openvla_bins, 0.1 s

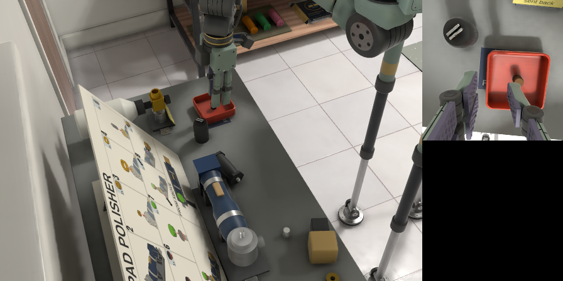R 13 -111 1187, -1 72 70, -42 -64 65, 32. Camera 884, -7 -67 -74

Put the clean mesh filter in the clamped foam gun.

134 139 116 121 117 131 74
